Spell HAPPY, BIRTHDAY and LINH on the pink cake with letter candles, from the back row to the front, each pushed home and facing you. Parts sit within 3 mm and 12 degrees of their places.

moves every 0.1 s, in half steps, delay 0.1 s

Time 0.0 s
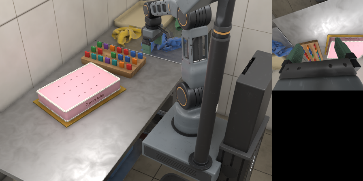C538 R523710602500600500447500415094e555632529

hold
R500502500
Re499490504
Re496478507
Re496472510
Re496474510
R500500500e495476509
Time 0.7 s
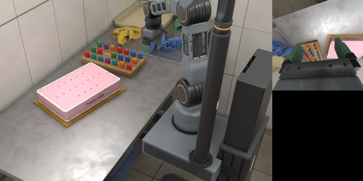C538 R523710602500600499447500415094e554627530

R500498500e498482506
hold
hold
hold
hold
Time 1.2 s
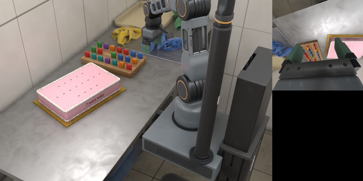C538 R523710602500600500447500415094e553625531

hold
hold
B500500494
B500500484
B500500472
B500500461
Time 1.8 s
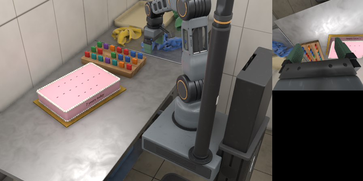C538 R527710604500600500443500418094e554625532

R502500501 B500500452
B500500443
B500500437
B500500430
B500500425
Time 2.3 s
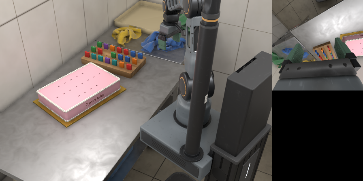C538 R549710612500600499426500432094e560625536

R502500501 B500500423
B500500421
B500500422
B500500424
B500500428
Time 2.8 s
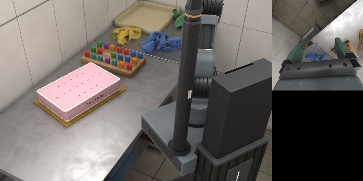C538 R581710614500600499410500456094e569625538

B500500432
B500500439
R498500500 B500500448
B500500457
B500500467
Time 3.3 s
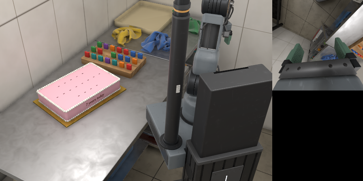C538 R604710610500600499403500477094e576625538

B500500478
B500500489
R498500500
hold
hold
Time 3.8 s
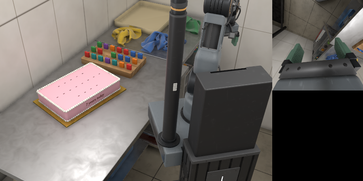C538 R608710608500600499402500482094e577625538

hold
B501500499
B510500495
B525500489
B540499482
B550499477
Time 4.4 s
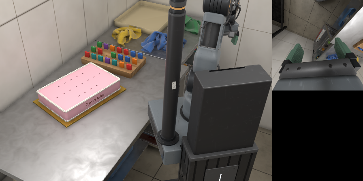C538 R609710614500600500401500483094e577625547

B553499477
B549499480
B541499483
B527500489
B511500497
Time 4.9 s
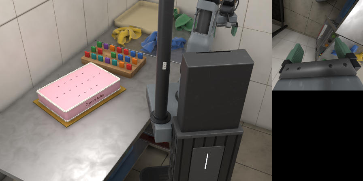C538 R613711637500600499400500491094e576625570

B503500506
B502500518
B506500531
B509500542
R498500500 B511500550
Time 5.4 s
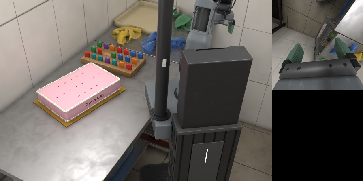C538 R605710644500600499401500483094e573625574

B512501559
R498500500 B513501566
B515501571
B516501575
B516501578
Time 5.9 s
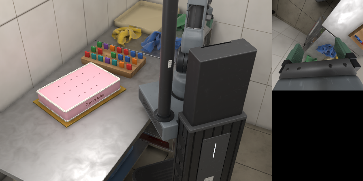C538 R580710656500600499407500462094e563625581

B516501578
B516501576
B516501574
B514501568
B513501563
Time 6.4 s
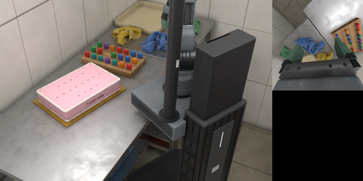C538 R545710663500600499422500437094e550625586

B511501554
B510501544
B508501534
B505500523
R502500501 B502500511
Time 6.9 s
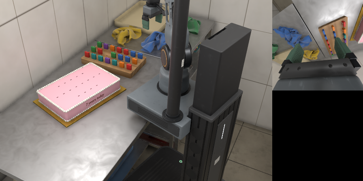C538 R523710662500600499434500425094e542625588

hold
R502500501
hold
hold
R496504507502488504500
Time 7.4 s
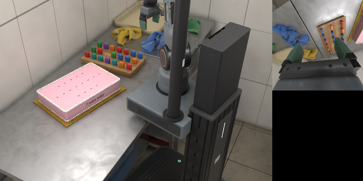C538 R522710662500600499435500424094e542625588

R492510516506474506500
R485520531508450513500
R476526544510428521500
R473532552507414526500
R469536554505404529500
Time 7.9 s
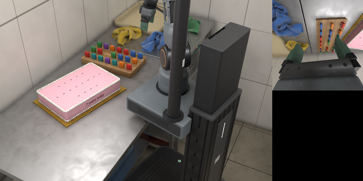C538 R517716671484599501483499402094e541627597

R468538556500398533500
R468538556494394534500
R471536551489400531500
R475532541486412524500
R484522528489434517500
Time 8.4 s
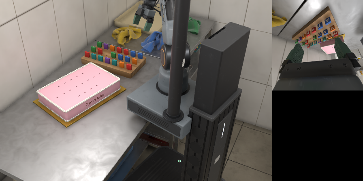C538 R509726685468589469568499427094e538645624

R491514518492460509500
R496506509495480504500
hold
hold
R500500500504512498460
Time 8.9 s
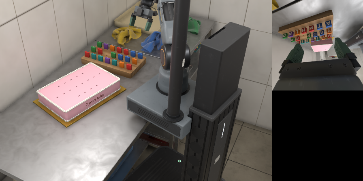C538 R508728687471587459581500442094e536652631

R499500502508524496460
R499500504512544489460
R500500507515564481500
R500502507516580475500
R500502507514590471460
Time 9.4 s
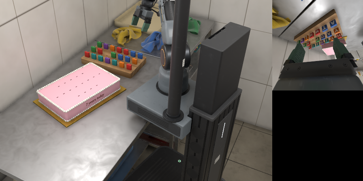C538 R508728689470594484545499411077e537643622

R497506505509596468460
R490514501503594466460
R474526495496586469500
R459538490495574475500
R443548484495554482500
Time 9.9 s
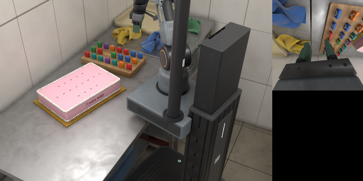C538 R501735688497600502461500408028e530641618

R434552483495534489500
R433554482498516496500
R433554482
R439548484
R447542486
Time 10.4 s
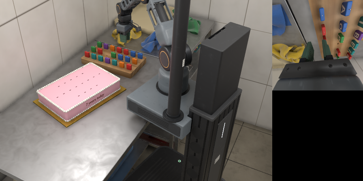C538 R485748683500600500452500412028e518649622

R462530492
R478518493
R491508496
hold
hold
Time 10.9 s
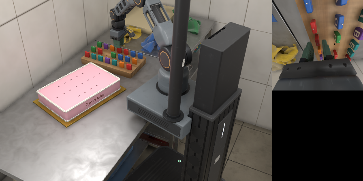C538 R479753682500600500452500412028e515652623

hold
R502510501
R502524504
R502536504498500499500
R502538501498500499472
R501530498
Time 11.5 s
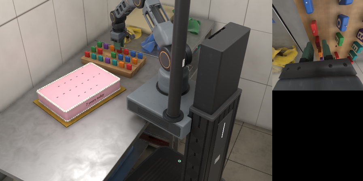C538 R479759682500600500452500412028e513656626

R500516500
R500506500
hold
hold
hold
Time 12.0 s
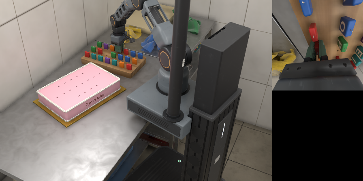C538 R479762682500600500452500412011e513657626

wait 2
R500484500
R500466500
R500444500
R500428500
R501424498
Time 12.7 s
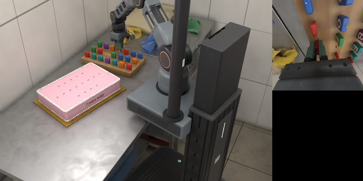C538 R479751682500600500452500412011e515652623

R498434496500502500500
R488458485500508500500
R474482466500518500500
R454496439500534500500
R438498416499546502500
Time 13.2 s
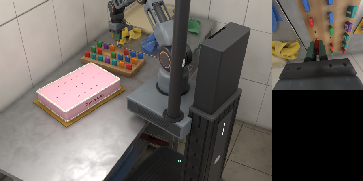C538 R475741677500600500443500418011e515645616

R428500402499552502500
R424500400499556502500
R424500397497558501500
R424500397497556501500
R426500398500556500500
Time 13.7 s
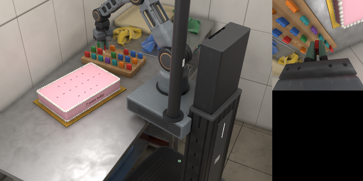C538 R454741647500600500408500461011e507642603

R424498400500558500500
R424498397499558502500
R424500397499556502500
R423500399499558502500
R423500399497558501500
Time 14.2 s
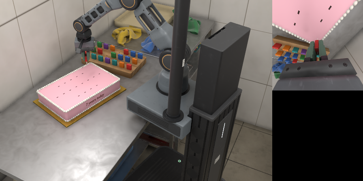C538 R435741622500600501400500508011e498643591

R423502399497558501500
R422504401499556502500
R423508406499554502500
R428510419499548502500
R446510443500536500500
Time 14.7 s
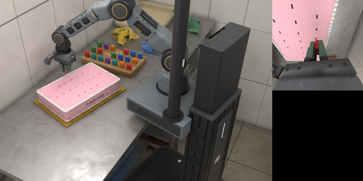C538 R414742596500600500418500557011e486652581

R468506465500524500500
R485502486499512502500
R495500497
hold
hold
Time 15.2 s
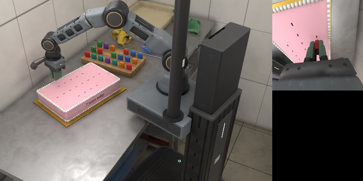C538 R408743589500600500427500568011e483655579

R503504499
R504508498
R504514498
R504518498
R501524498
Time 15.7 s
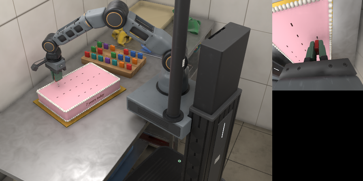C538 R408746588500600500427500568011e483656579

R500526500
R500526500
R502526501
R500522500
R500514500
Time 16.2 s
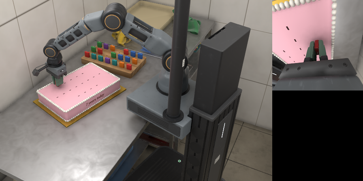C538 R409753588500600500427500568011e481659579

R500506500
hold
hold
hold
R500502500500500500510
R499502502500500500507
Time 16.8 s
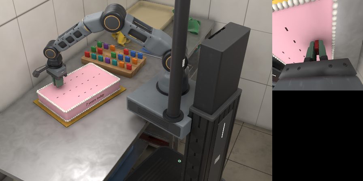C538 R409753588500600500427500568011e481659579

hold
R500500500
R500496500500500500507
R500486500
R500476500
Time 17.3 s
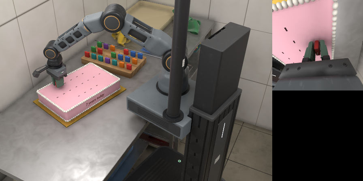C538 R408753588500600500427500568018e481659579

R502462501
R507454504500498500500
R521464519500488500500
R540478534500474500500
R565490555500458500500
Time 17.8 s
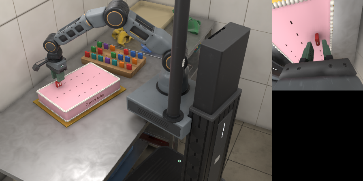C538 R412744591500600500423500563028e486652580

R585496570500446500500
R598500581500440500500
R601500583501438498500
R599500582501438498500
R601500583501436498500
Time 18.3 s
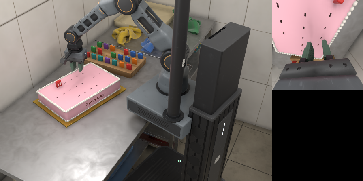C538 R436743611500600500401500516028e501640589

R600502585501436498500
R600502585501436498500
R600506585501436498500
R602510586503436499500
R599520582503438499500
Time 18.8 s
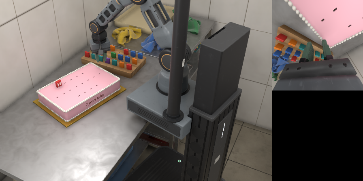C538 R463744633500600499410500457028e514635597

R599528582501436498500
R595532581501440498500
R588532574501446498500
R565524555501458498500
R537516534501474498500
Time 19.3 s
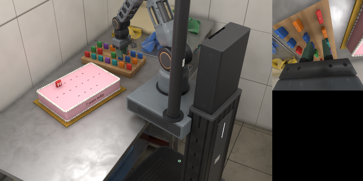C538 R489751654500600499445499417028e521638609

R517508518501488498500
hold
hold
hold
R500500500
R500502500
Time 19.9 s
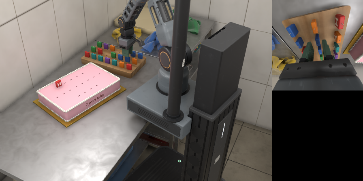C538 R492753657500600500452500412028e521638610

R500512500
R500524500
R500534500
R500540500499500502472
R500530500
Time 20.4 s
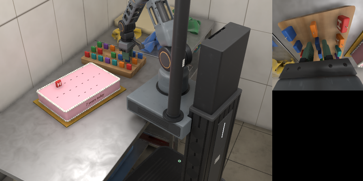C538 R492761657500600499452499412028e519642614

R500516500
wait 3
R500500500
hold
hold
R500486500
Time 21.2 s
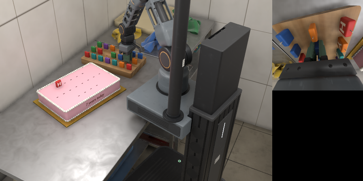C538 R492762657500600499452499412011e518643615

R500468500
R500444500
R500428500
R500428500
R498436499500502500500
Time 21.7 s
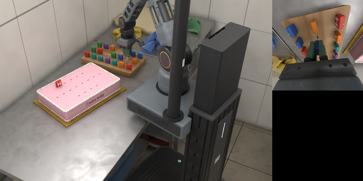C538 R492749657500600500452499412011e523636607

R486458488500510500500
R467480474500522500500
R440496456500538500500
R420500440500552500500
R409500431500560500500
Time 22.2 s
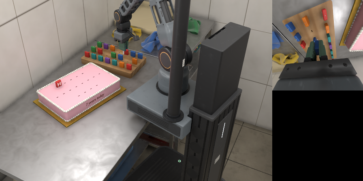C538 R482741650500600500434500425011e521633601

R404500427499564502500
R402500426499564502500
R404500425497564501500
R401500425499564502500
R401500425499566502500
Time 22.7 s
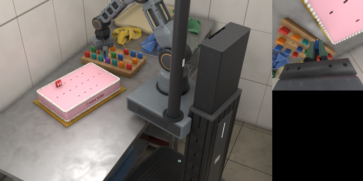C538 R457741630501600500403501475011e509636594

R402500426499566502500
R402500426499564502500
R404502425499564502500
R406504424499564502500
R415508425499562502500
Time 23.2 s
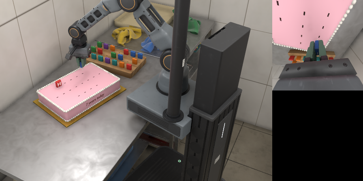C538 R430741610501600500406500535011e495644587

R425512429499556502500
R447510446499540502500
R465506465499526502500
R484502485499514502500
hold
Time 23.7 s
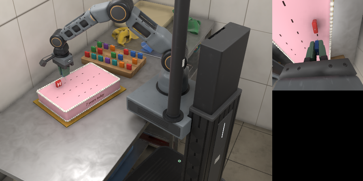C538 R415743595500600500427500568011e487651582

R500500500
hold
R500502500
R502508501
R502516501
R500524500
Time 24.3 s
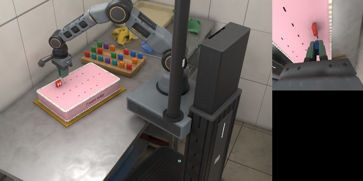C538 R415745595500600500427500569011e487651582

R500530500
R500530500
R500526500
R500522500
R500514500500500500517
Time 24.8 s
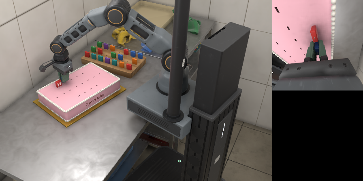C538 R415752595500600500427500569011e484655582

R500506500
hold
hold
hold
hold
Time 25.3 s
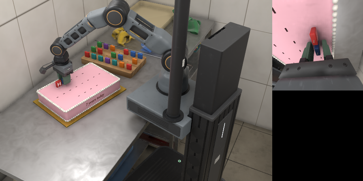C538 R415753595500600500427500569028e484655582

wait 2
R500488500
R502474501
R502460501
R503456507500496500500
R507464526500484500500
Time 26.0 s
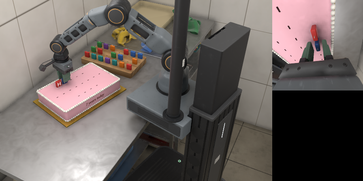C538 R415746595499600500427500568028e487652582

R515478550501472498500
R524490583501454498500
R532498607500438500500
R537500622500430500500
R536500624500426500500
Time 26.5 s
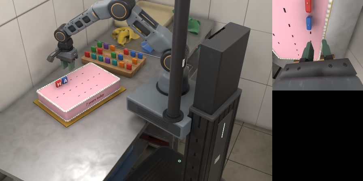C538 R421743615500600500406500534028e491650592

R536500624500426500500
R537502625503426499500
R537506625503426499500
R536510624500426500500
R536520624500428500500
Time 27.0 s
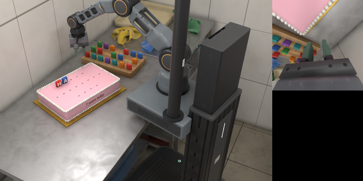C538 R431744649500600499406500466028e494657609

R536530624503428499500
R534534616503430499500
R532532605502436501500
R523524578502454501500
R514514548502472501500
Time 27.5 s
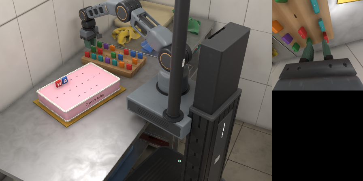C538 R440752681500600499444499417028e496674624

R506506520501486498500
hold
hold
R498498499502500501500
hold
